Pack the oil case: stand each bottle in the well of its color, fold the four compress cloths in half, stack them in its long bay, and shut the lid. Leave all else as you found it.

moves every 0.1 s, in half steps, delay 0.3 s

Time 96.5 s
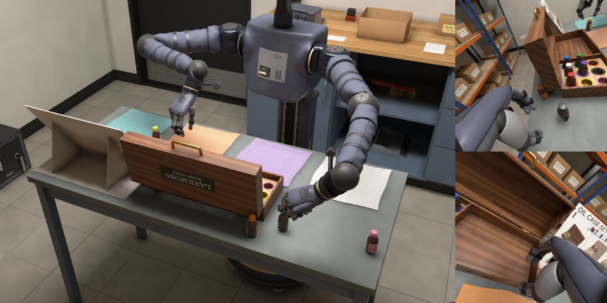C534 R456731633500600499440499420038t515520625i523573626m506573626r490541566l479539559e418682716 L548734520500595531600500500036t515479624i523428625m507427626r490460566l479461560e601679573

R435506572500508500500
R441506566500508500500
R446506560500508500500
R452508553502506500500
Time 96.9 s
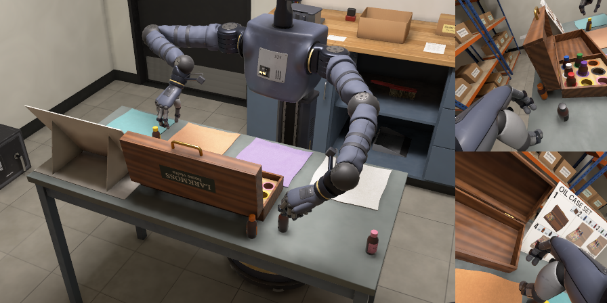C534 R442732649500600499436500423038t515520625i523573626m506573626r490541566l479539559e420681741 L548734520500595531600500500036t515479624i523428625m507427626r490460566l479461560e601679573

R459512545502506500500
R467520536
R476528526500502500500
R487530515500502500500
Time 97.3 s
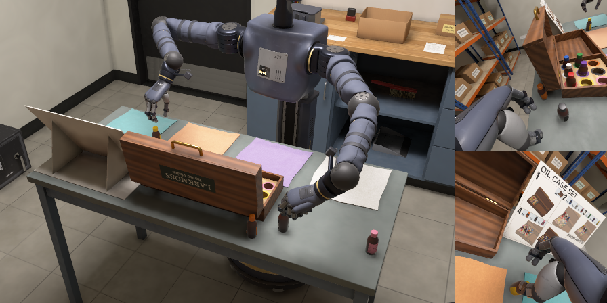C534 R430734662500600500432500427038t515520625i523573626m506573626r490541566l479539559e428679759 L548734520500595531600500500036t515479624i523428625m507427626r490460566l479461560e601679573

R494528506
R498520502
R500514500
hold
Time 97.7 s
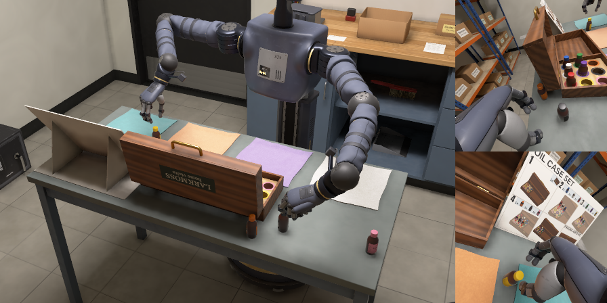C534 R424739668500600500430500429038t515520625i523573626m506573626r490541566l479539559e431678766 L548734520500595531600500500036t515479624i523428625m507427626r490460566l479461560e601679573

hold
hold
R500502500
R500508500
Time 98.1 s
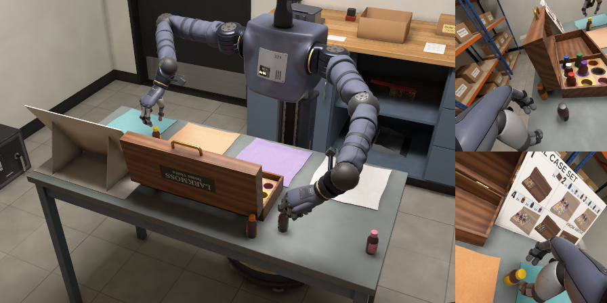C534 R424743668500600500430500429038t515520625i523573626m506573626r490541566l479539559e431678765 L548734520500595531600500500036t515479624i523428625m507427626r490460566l479461560e601679573

R500514500
R500520500
R500524500
R500524502
R500520502
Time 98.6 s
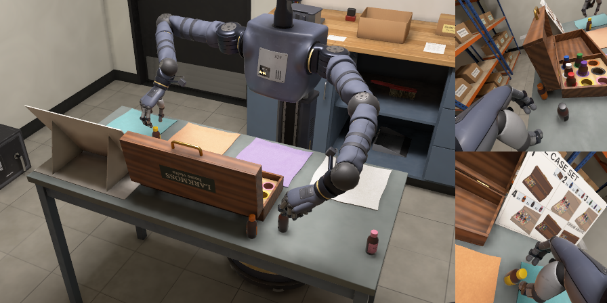C534 R424744668500600500430500429038t515520625i523573626m506573626r490541566l479539559e431679765 L548734520500595531600500500036t515479624i523428625m507427626r490460566l479461560e601679573

R500516500
R500510500
R500506500
hold
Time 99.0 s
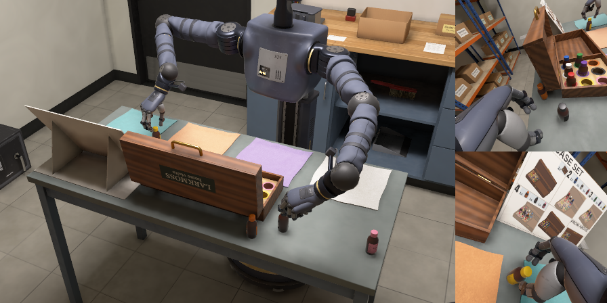C534 R424749668500600500430500429038t515520625i523573626m506573626r490541566l479539559e430679764 L548734520500595531600500500036t515479624i523428625m507427626r490460566l479461560e601679573

hold
Rt500506500i500495500m500495500
R500500500t500507500i500494500m500494500
Ri500494500m500494500
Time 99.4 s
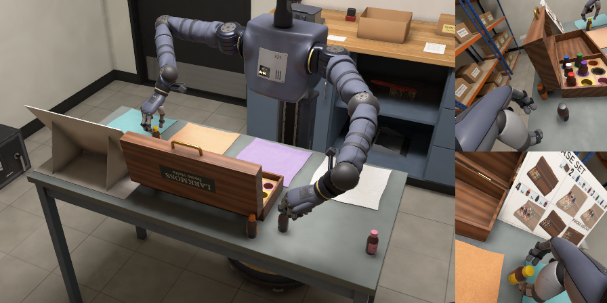C534 R424751668500600500430500429038t515520625i523573626m506573626r490541566l479539559e430679763 L548734520500595531600500500036t515479624i523428625m507427626r490460566l479461560e601679573

Rt500506500i500494500m500494500
Rt500505500i500494500m500494500
Rt500505500i500494500m500494500
Rt500506500i500494500m500494500
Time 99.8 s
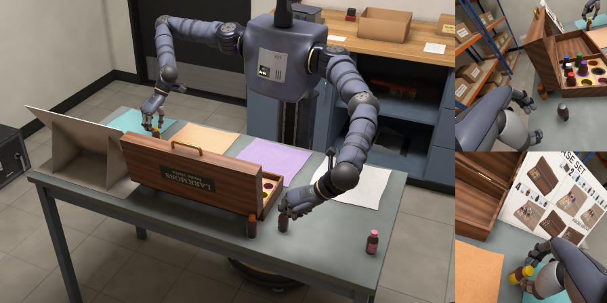C534 R424751668500600500430500429025t515527625i523567626m506567626r490541566l479539559e430679763 L548734520500595531600500500036t515479624i523428625m507427626r490460566l479461560e601679573

Rt500501500i500494500m500497500
Rt500505498i500497499m500497498
Rt501513496i499495498m500495497r500500498l500500498
Rt502518494i499494497m500493496r500500497
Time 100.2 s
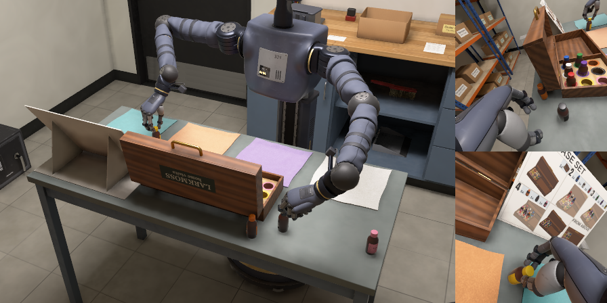C534 R424751668500600500430500429016t515531625i524561626m506561626r490541566l479539559e430679763 L548734520500595531600500500036t515479624i523428625m507427626r490460566l479461560e601679573

Rt501514496i499495498m500495498l501500497
Rm500494498r500500497
Rr500500497l501501498
Ri499494498l500500498
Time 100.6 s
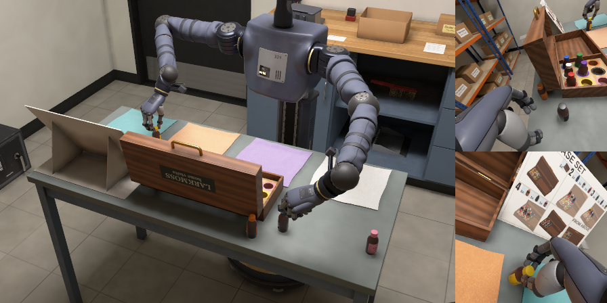C534 R424751668500600500430500429013t516532624i524560626m506561625r490541564l479540558e430680763 L548734520500595531600500500036t515479624i523428625m507427626r490460566l479461560e601679573

Rm499493497r500500497l500500498
Rt501513496l500500498
Rt501514496r500501497l500501498
Ri498494498l500501498
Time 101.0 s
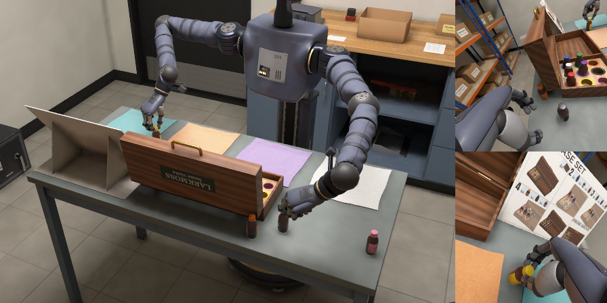C534 R424751668500600500430500429014t516532624i524560625m507561626r490540561l479540555e430680763 L548734520500595531600500500036t515479624i523428625m507427626r490460566l479461560e601679573

Ri498493498m500493497r500501498l500501498
R500494500t501514496
R500488500t501515495r499501499l500501499
R500478500r499501499
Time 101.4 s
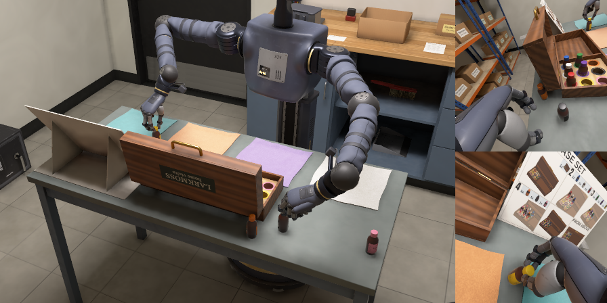C534 R424751668500600500430500429013t516533624i524560625m506561625r490541558l479541552e430680763 L548734520500595531600500500036t515479624i523428625m507427626r490460566l479461560e601679573

R500470500t500515495i499492497m500492496
R500458500r500501499
R500450502t500516495
R502440502
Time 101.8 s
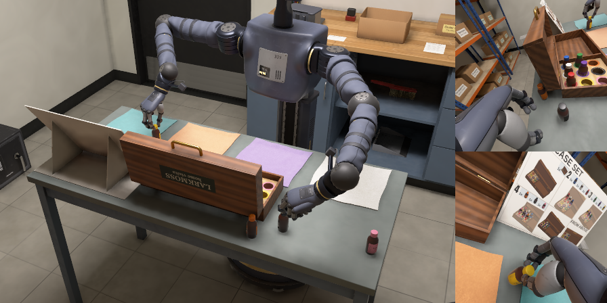C534 R424748668500600500430500429013t516533624i524560626m506561625r490542556l478542551e430679764 L548734520500595531600500500036t515479624i523428625m507427626r490460566l479461560e601679573

R504432498t500517494
R515430487500498500500
R532434474500496500500
R553456460500492500500
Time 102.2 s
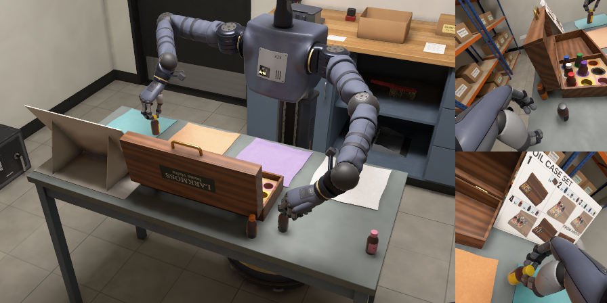C534 R424736668500600500430500429013t516533624i524560625m506561625r490543556l478542551e432678766 L548734520500595531600500500036t515479624i523428625m507427626r490460566l479461560e601679573

R566480449500490500500
R572494443500490500500e460502415 L496500500e500500498
R574498443500490500500e461498405 L492502501e500510502
R574498445500490500500 L488502503e494512498
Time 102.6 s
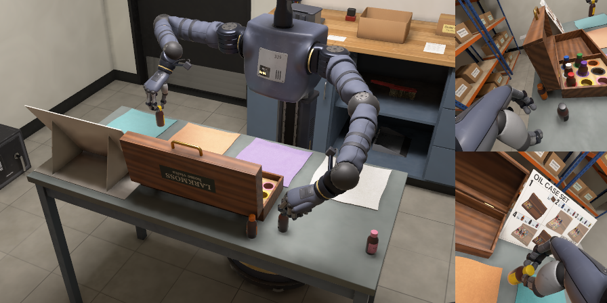C534 R433725662500600500433500426012t516533624i524560625m506561625r490543556l478542551e429678761 L548734520500595531600500500036t515479624i523428625m507427626r490460566l479461560e601679573

R576500445500490500500 L482502503e492508501
R576498443500490500500 L474502504
R574498443500490500500 L466504506
R574498443500490500500 L462504505
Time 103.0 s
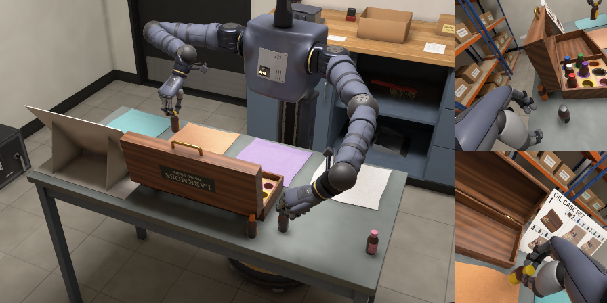C534 R448724650500600500438500421012t516533624i524560625m506561625r490543556l478542551e421678741 L546734520500595531600500500036t515479624i523428625m507427626r490460566l479461560e601680573

R574498443500490498500 L460506505498500500500
R576498445500490498500 L455506507
R576498445500490500500 L455506509
R574500445498490500500 L457506511
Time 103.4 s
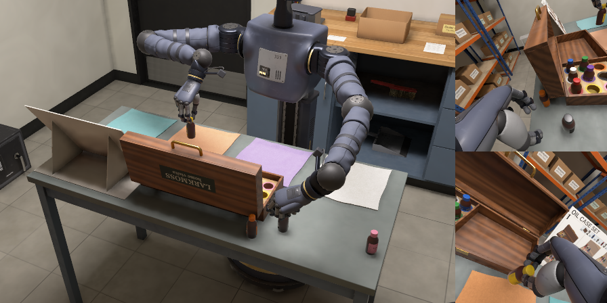C534 R465724638500600500445500417012t516533624i524560625m506561625r490543556l478542551e418679716 L538735521500595531600500500036t515479624i523428625m507427626r490460566l479461560e597681573

R574500443498490500500 L459510511
R574498445500490500500 L461512513
R574496445500488500500 L465514516
R574498445500488500500 L469514516
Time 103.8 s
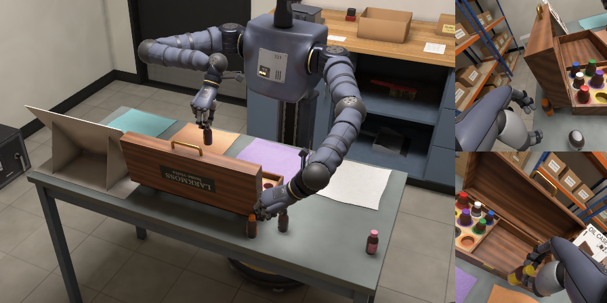C534 R481724625500600500451500413012t516533624i524560625m506561625r490543556l478542551e423680692 L529737523500595530600500500036t515479624i523428625m507427626r490460566l479461560e591682573

R576498445498490500500 L475514516
R576498445498490500500 L479512515
R574498443500490500500 L483512513
R574498443500490500500 L485508509e494496500
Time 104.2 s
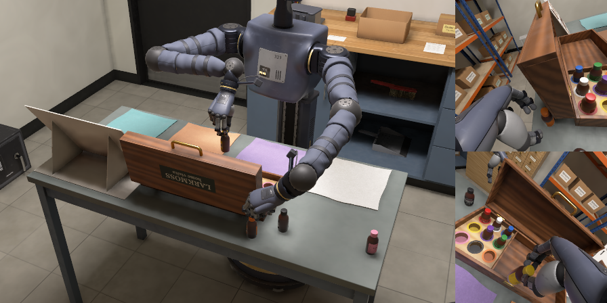C534 R497723613500600500458500409012t516533624i524560625m506561625r490543556l478542551e433679673 L521740526500595531600500500036t515479624i523428625m507427626r490460566l479461560e588684573

R574500445498490500500i498491497 L487506507
R570500445498490498500 L492504505
R562502444498492498500 L496504506
R548508441498494500500
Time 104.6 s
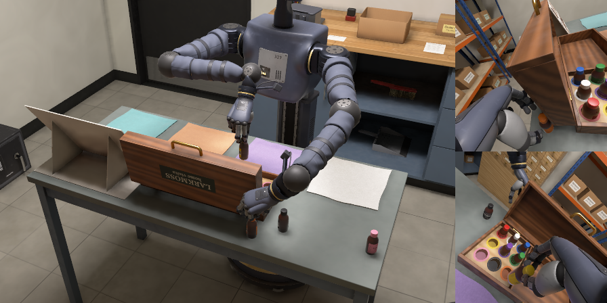C534 R514723601500600501465500406012t516533624i524560625m506561625r490543556l478542551e446678658 L518742529500595531600500500036t515479624i523428625m507427626r490460566l479461560e587684573

R534514438498494500500
R518518441
R504522446
R497524452
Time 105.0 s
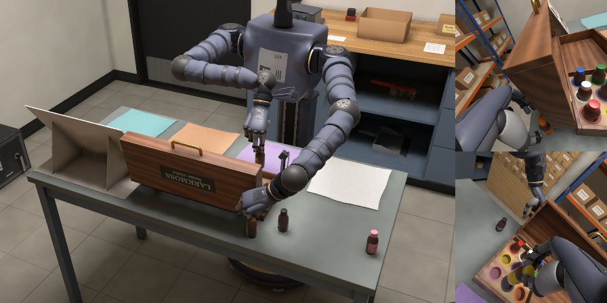C534 R526725588500600500470500404012t515533624i524560625m506561625r490543556l478542551e459678649 L517743529500595531600500500036t515479624i523428625m507427626r490460566l479461560e587684573

R497526460
R498528472
R497528482
R499524492
